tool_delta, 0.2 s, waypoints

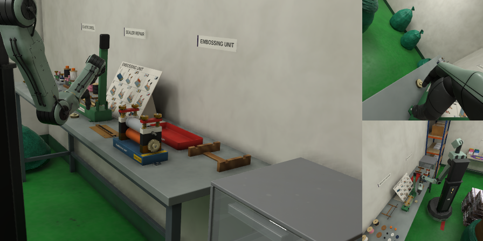R -465 439 1849, 6 97 25, -78 -11 61, 37, tips 19 18 148, 20 94 150, 8 52 89, -14 49 80. Base. Camera 534, 1 26 96, 100 -3 0

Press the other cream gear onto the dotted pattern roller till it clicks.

R496549517499492487501t500500500i500500500m500500499r500500500 B500500500
